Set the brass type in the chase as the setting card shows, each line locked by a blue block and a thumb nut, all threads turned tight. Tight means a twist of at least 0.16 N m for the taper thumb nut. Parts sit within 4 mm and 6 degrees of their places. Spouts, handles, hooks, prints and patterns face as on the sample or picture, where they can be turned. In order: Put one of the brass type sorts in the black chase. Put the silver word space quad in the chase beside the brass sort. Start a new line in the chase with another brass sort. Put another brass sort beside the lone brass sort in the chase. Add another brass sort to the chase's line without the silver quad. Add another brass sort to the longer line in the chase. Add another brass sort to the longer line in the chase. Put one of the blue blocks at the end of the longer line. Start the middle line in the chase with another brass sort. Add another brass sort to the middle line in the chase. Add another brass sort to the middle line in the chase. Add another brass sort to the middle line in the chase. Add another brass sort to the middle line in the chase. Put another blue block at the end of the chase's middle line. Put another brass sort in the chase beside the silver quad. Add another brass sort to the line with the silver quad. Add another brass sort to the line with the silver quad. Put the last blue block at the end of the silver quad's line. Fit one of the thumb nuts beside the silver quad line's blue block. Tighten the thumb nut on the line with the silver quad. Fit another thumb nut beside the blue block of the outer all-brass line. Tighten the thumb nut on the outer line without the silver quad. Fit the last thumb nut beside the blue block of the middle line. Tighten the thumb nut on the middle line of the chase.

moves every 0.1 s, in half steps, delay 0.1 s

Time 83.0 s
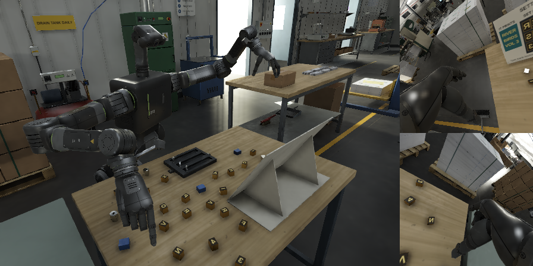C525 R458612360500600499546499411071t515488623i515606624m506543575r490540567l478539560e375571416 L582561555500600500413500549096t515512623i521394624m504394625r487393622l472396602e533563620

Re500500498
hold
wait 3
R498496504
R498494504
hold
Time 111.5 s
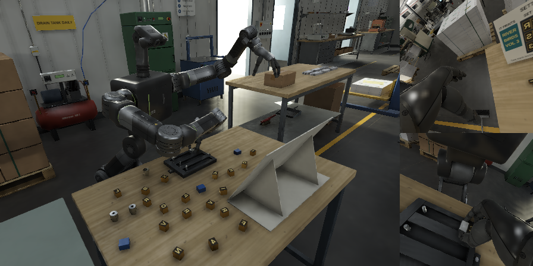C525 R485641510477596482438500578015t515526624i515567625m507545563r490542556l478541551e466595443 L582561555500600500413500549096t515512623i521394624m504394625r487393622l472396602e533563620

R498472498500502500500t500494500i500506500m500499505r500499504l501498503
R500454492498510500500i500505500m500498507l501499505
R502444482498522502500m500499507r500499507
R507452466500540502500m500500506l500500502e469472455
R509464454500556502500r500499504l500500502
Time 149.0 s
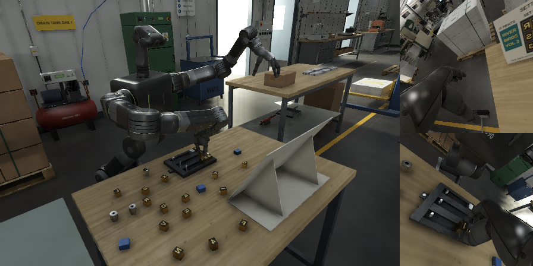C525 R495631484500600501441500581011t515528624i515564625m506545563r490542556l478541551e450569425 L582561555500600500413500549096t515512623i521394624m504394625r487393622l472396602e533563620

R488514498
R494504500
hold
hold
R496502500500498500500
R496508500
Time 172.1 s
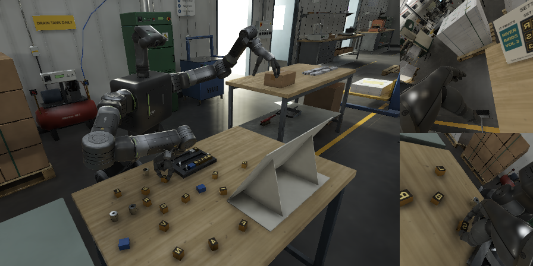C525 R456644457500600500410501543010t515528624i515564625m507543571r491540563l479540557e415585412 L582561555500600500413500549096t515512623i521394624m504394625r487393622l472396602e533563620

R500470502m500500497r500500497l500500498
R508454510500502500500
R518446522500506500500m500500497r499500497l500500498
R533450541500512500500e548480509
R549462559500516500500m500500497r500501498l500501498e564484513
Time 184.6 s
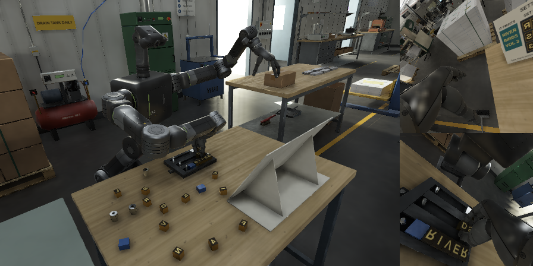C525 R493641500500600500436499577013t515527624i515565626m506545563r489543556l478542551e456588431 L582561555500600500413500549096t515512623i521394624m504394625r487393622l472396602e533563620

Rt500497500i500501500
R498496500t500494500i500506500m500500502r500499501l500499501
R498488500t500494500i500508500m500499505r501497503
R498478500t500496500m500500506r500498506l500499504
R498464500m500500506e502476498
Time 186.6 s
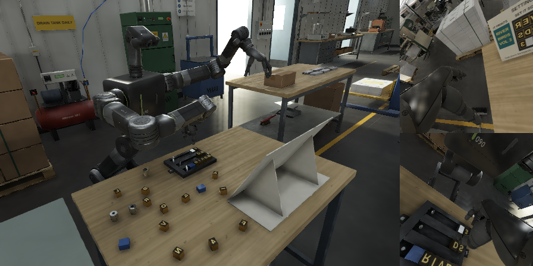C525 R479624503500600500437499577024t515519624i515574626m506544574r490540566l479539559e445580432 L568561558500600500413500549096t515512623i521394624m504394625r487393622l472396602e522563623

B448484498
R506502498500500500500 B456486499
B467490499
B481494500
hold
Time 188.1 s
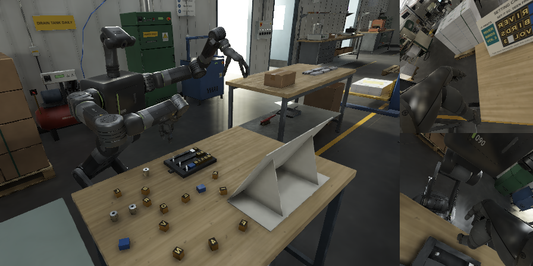C525 R454624508500600500437500578024t515519624i515574626m506544574r490540566l479539559e417580438 L543561562500600500413500549096t515512623i521394624m504394625r487393622l472396602e495563627

R493500470500498500500
R491502446
R489502424500496500500
R486504400500494500500e449498465
R484506386500494500500e445496465
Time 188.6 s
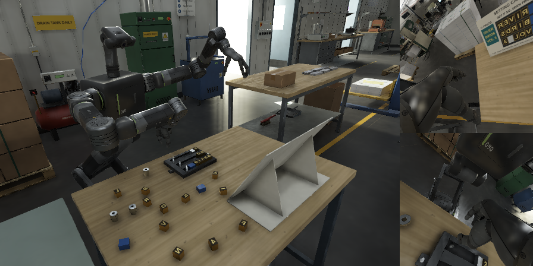C525 R452625491500600501434500576024t515519624i515574626m506544574r490540566l479539559e408580432 L543561562500600500413500549096t515512623i521394624m504394625r487393622l472396602e495563627

R484506380500494500500e443496467
R484506380498494500500e448498473
R484504380498494500500e456498479
R484506380498494500500e462492483
R484506380498494500500e466476485
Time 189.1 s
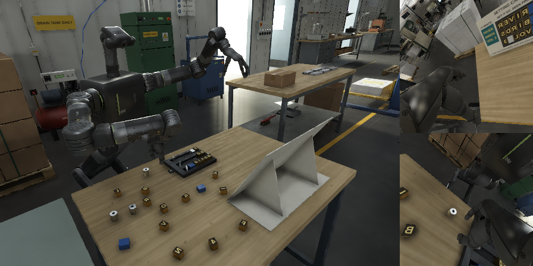C525 R448627459500600501431500572024t515519624i515574626m506544574r490540566l479539559e394579425 L543561562500600500413500549096t515512623i521394624m504394625r487393622l472396602e494563627

R484506380498492500500e476462490
R484506382498492500500e486462494
R486508388498494500500e496472500
R488520404498496500500e500492502
R489532424498496500500
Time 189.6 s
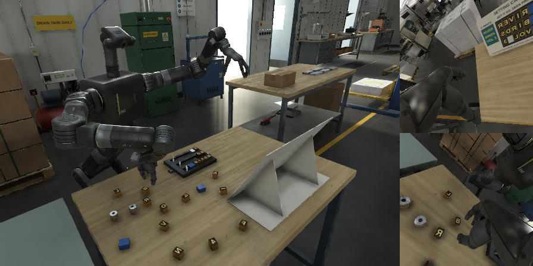C525 R444630430500600501427500568024t515519624i515574626m506544574r490540566l479539559e390573423 L543561562500600500413500549096t515512623i521394624m504394625r487393622l472396602e495563627

R493538454
R496530476498498500500
R498516492
hold
R500498502
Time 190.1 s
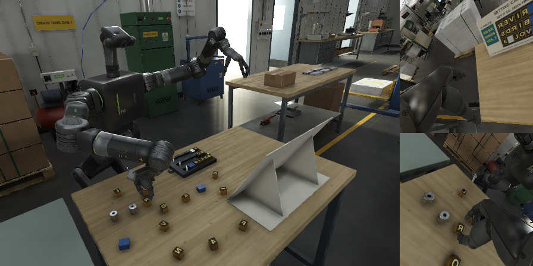C525 R443637421500600500426500567024t515519624i515574626m506544574r490540566l479539559e392575424 L543561562500600500413500549096t515512623i521394624m504394625r487393622l472396602e494563627

hold
R500500502t500503500i500495500
R500512502t500505500i500493500
R500526502t500505500i500493500
R500528502t500504500i500493499
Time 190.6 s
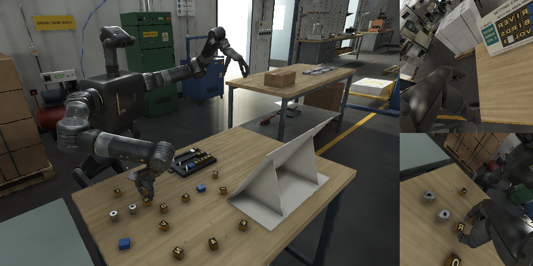C525 R443640421500600500426500567017t515524624i515568626m506544574r490540566l479539559e392577424 L543561562500600500413500549096t515512623i521394624m504394625r487393622l472396602e494563627

R498524502t500504500i501493500
R498512500t500504500i500498500
Rt500501500i500498500
Rt500506499i500493498m500500499r500500499l500500499
Rt501511497i502487496m500500497r500500497l500500497
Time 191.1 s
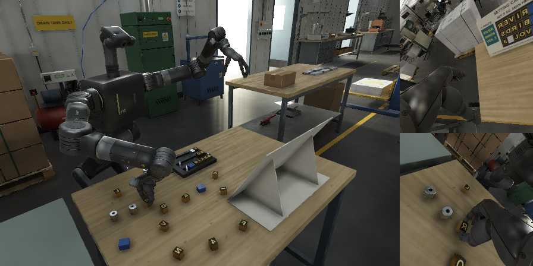C525 R444644421500600500426500567013t515526625i515564626m506544574r490540565l479539559e393579424 L543561562500600500413500549096t515512623i521394624m504394625r487393622l472396602e494563627

Rt501514496i502485495l501500497
Rm500500497r500500497
Rt501515496i502485495m500500497r500500497l501501498
Rm500500497l501501498
Rm500500497r500500497l500500498
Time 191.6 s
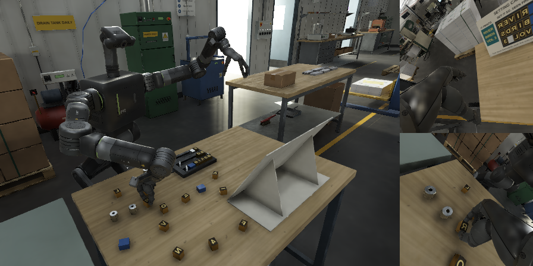C525 R444644421500600500426500567011t515527624i515562625m507544570r490540561l479540555e393579424 L543561562500600500413500549096t515512623i521394624m504394625r487393622l472396602e494563627

Rm500500497l500500498
R498496502m500500497r500501497l500500498
hold
Rm500500497l500501498
hold
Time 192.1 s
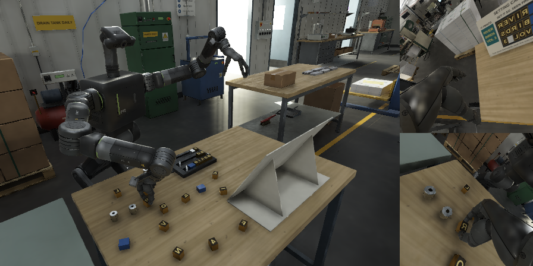C525 R443644421500600500426500567011t515527624i515562625m507544566r490541558l479540553e393579424 L543561562500600500413500549096t515512623i521394624m504394625r487393622l472396602e494563627

Rm500501498r500501499
hold
R498490502
R498478502m500500499r499501499l500501499
R500462506500506500500
R506446512500514500500
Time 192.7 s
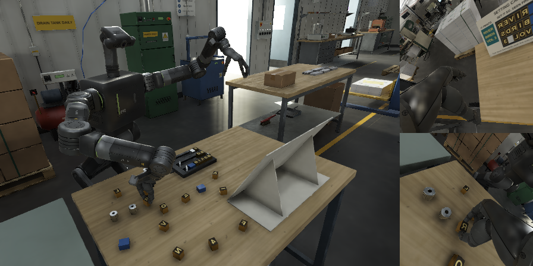C525 R443642422500600500426500567012t515527624i515562625m507545563r490542556l478541551e392578424 L543561562500600500413500549096t515512623i521394624m504394625r487393622l472396602e494563627

R514440522500528500500e494474498
R519444536500546500500e488476496
R527460548500562500500e478488496
R533478559502572498500e476498492
R535492565502580498500e466500489
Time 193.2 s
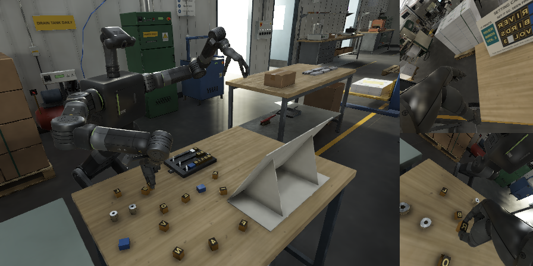C525 R448629429500600499452501588012t515527624i515562625m507545562r490542556l478542550e389573423 L543561562500600500413500549096t515512623i521394624m504394625r487393622l472396602e494563627

R535498567500582500500e460502489
R537496567500582500500e460498491
R537500567500584498500e458498491
R537500565500584498500e464492493
R537498565500584498500e472488495
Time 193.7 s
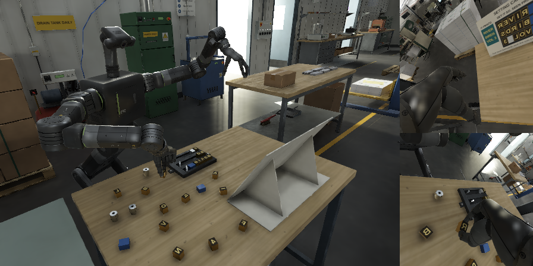C525 R458628446499600499525501597012t515527624i515562625m507545562r490542556l478542550e380572420 L543561562500600500413500549096t515512623i521394624m504394625r487393622l472396602e495563627

R537496563500580498500e488474500
R533498559500572498500e504462504
R529498555500566498500e514460506
R527500550500560498500e528458511
R525498546500556498500e534466513
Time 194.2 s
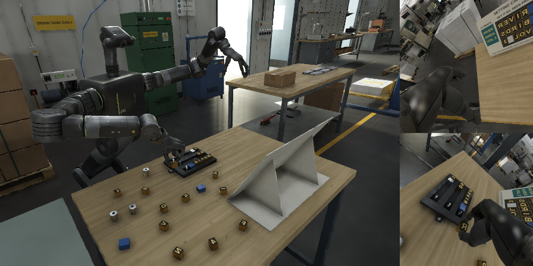C525 R468628462499600499582501557012t515527624i515562625m507545562r490542556l478542550e378565421 L543561562500600500413500549096t515512623i521394624m504394625r487393622l472396602e494563627

R523496544500556498500e538492511
R525498548500562500500e550522509
R529498553500568500500e574532519
R535494557500574498500
R537496561500580498500
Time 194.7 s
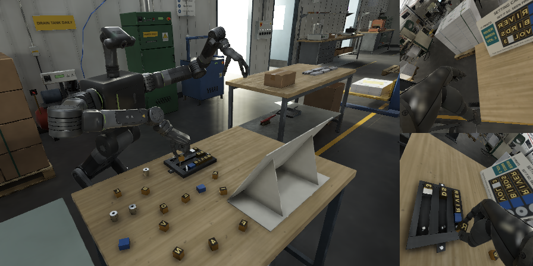C525 R475628475499600500600501506012t515527624i515562625m507545562r490542556l478542550e391564424 L543561562500600500413500549096t515512623i521394624m504394625r487393622l472396602e495563627

R537496565500582498500
R537498565498582498500e622500584
R533504559498574500500e610500592
R525514548500562500500e585510582
R517522532500546500500
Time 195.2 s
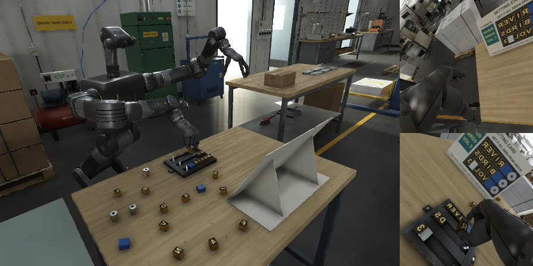C525 R486629492500600500579500439012t515527624i515562625m507545562r490542556l478542550e421565442 L543561562500600500413500549096t515512623i521394624m504394625r487393622l472396602e495563627

R508528518500528500500
R502522508500512500500
R500508502
R498500498
hold
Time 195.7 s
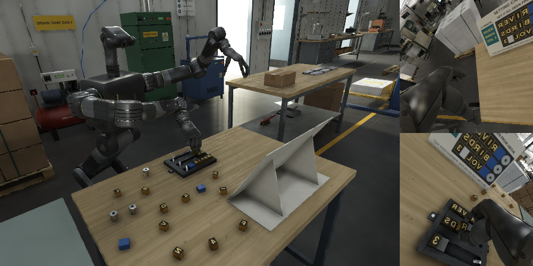C525 R489634497499600500563500422012t515527624i515562625m507545562r490542556l478542550e430570452 L543561562500600500413500549096t515512623i521394624m504394625r487393622l472396602e495563627

hold
hold
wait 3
R498502496500502500500
R498506494
R498514496
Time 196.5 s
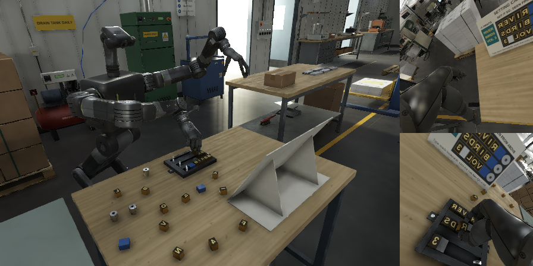C525 R489635496499600500562500422012t515527624i515562625m507545562r490542556l478542550e430570452 L543561562500600500413500549096t515512623i521394624m504394625r487393622l472396602e495563627

R498522498
R500522500
R500518502
R500512502
R498510500
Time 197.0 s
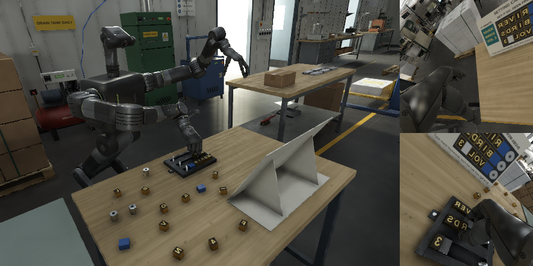C525 R489641496499600500562500422012t515527624i515562625m507545562r490542556l478542550e430573452 L543561562500600500413500549096t515512623i521394624m504394625r487393622l472396602e495563627

hold
hold
hold
Rt501508498i501492498
R498496500t500499500i500499500
